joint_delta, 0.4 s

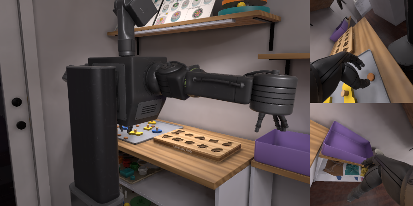R joints 113 97 -116 135 50 -77 74, 402 -399 218, 0 1 -100, 85 -52 0, 81, tips 13 -10 103, 18 89 104, 3 90 105, -11 90 102, -24 88 86. L joints 71 90 -105 98 131 -49 -94, 352 410 58, 0 0 -100, -27 96 0, 36, tips 13 -15 104, 20 -64 106, 6 -64 105, -9 -34 55, -18 -33 50. Torso joints 817. Base. Camera -526 -718 480, 70 69 -18, 70 -71 -1

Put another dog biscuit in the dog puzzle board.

L462459481456544539441497t500497500i500503500m500503500r500500500l500501499 B500500500
